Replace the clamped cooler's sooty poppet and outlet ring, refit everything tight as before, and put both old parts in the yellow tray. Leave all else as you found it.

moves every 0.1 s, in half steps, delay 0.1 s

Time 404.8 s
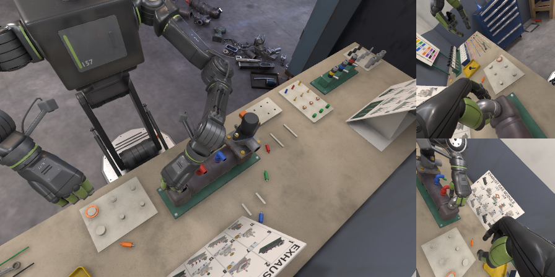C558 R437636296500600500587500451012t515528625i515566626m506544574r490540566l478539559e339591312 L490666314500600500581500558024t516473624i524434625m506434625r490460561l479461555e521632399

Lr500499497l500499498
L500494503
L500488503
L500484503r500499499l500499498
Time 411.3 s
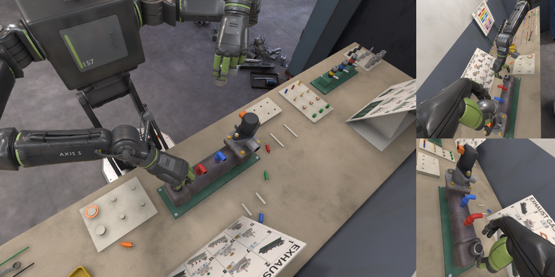C558 R490662315499600500599501484050t515514624i524579625m506579625r490540567l479539559e393598305 L520603370500600500517500599024t515474624i524434625m506434625r490457555l478458550e543605446

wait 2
L497498500
Lt501474491m500513495
R494496501 L494498498
R493496499
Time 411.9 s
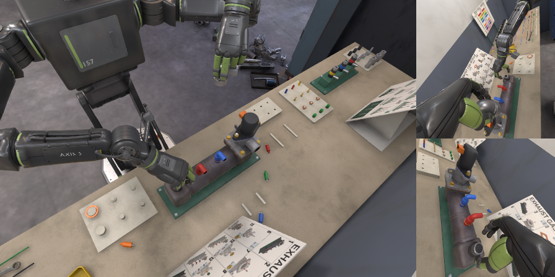C558 R490662315499600500599501484050t515514624i524579625m506579625r490540567l479539559e393599305 L520603370500600500517500599024t515473624i524435625m506434625r490457555l478458550e543605446

hold
hold
hold
R498512499
R497526497
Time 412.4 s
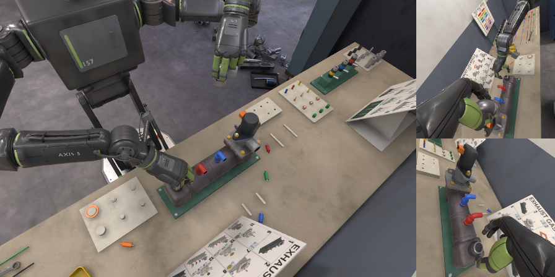C558 R490662315500600500599500484050t515514624i524579625m506579625r490540567l479539559e393599305 L520603369500600500517500599024t515473624i524435625m507434626r490457555l478458550e543605446

R497534497
R497536497
R497536497
R497532497
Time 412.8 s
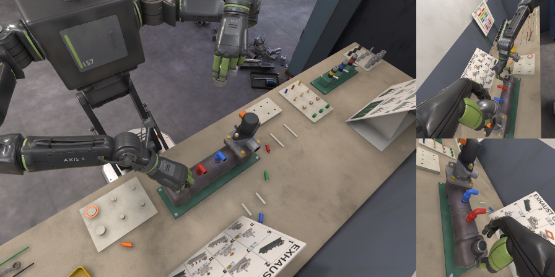C558 R490669314499600500599501484050t515514624i524579625m506579625r490540567l479539559e393603305 L520604369500600500517500599024t515473624i524435625m507434626r490457555l478458550e543605446

R497524500e504508501 Lt503475491
R496516502
R499512502
R497512500
